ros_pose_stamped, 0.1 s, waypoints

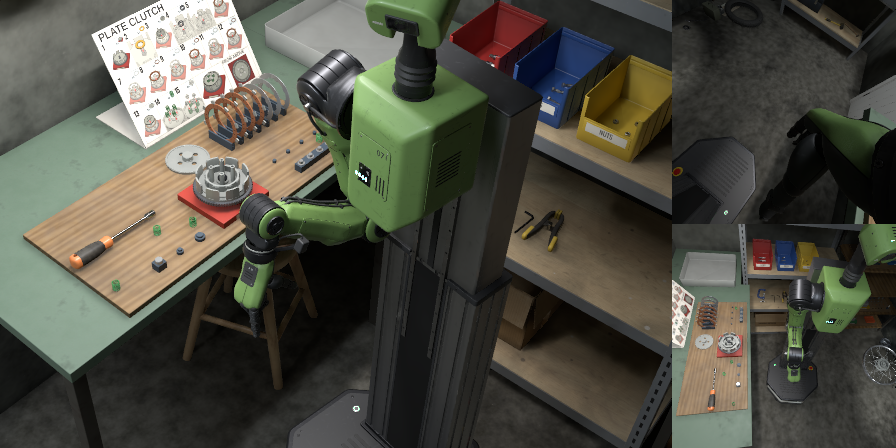R 249 -120 946, -44 2 -90, 89 15 -43, 72, tips 15 -12 123, 15 106 124, 6 44 74, -10 40 66. Base. Camera 993 827 2317, -50 -53 -69, -75 66 4
pose: {position: {x: 0.2487, y: -0.1202, z: 0.9463}, orientation: {x: -0.636, y: -0.738, z: 0.142, w: 0.177}}
gripper: {position: 0.0717}
thumb: {thumb_x: 0.0151, thumb_y: -0.0120, thumb_z: 0.1230}
index: {index_x: 0.0154, index_y: 0.1058, index_z: 0.1237}
middle: {middle_x: 0.0061, middle_y: 0.0436, middle_z: 0.0742}
ring: {ring_x: -0.0099, ring_y: 0.0400, ring_z: 0.0661}
base: {forward: 0.0000, left: 0.0000, turn_left: 0.000}

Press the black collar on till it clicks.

pose: {position: {x: 0.2493, y: -0.1199, z: 0.9459}, orientation: {x: -0.634, y: -0.740, z: 0.142, w: 0.174}}
gripper: {position: 0.0715}
thumb: {thumb_x: 0.0150, thumb_y: -0.0120, thumb_z: 0.1230}
index: {index_x: 0.0154, index_y: 0.1058, index_z: 0.1240}
middle: {middle_x: 0.0061, middle_y: 0.0436, middle_z: 0.0743}
ring: {ring_x: -0.0099, ring_y: 0.0399, ring_z: 0.0655}
base: {forward: 0.0000, left: 0.0000, turn_left: -0.187}
